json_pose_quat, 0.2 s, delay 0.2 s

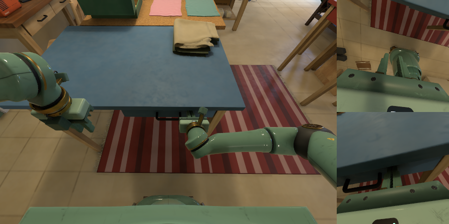R 516 -99 717, 88 1 -48, 0 -100 -1, 4. L 372 258 861, 0 0 -100, 0 -100 0, 24. Base. Head 0 57. Camera 193 0 1230, 54 0 -84, 0 -100 0
{"right": {"position": [0.516, -0.099, 0.717], "rotation": [0.004, -0.861, 0.000, -0.509], "gripper": 0.004}, "left": {"position": [0.372, 0.258, 0.861], "rotation": [0.001, -1.000, 0.001, 0.001], "gripper": 0.024}, "base": [0.000, 0.000, 0.000], "head": [-0.002, 0.999]}

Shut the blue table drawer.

{"right": {"position": [0.523, -0.099, 0.718], "rotation": [0.004, -0.859, 0.000, -0.512], "gripper": 0.007}}
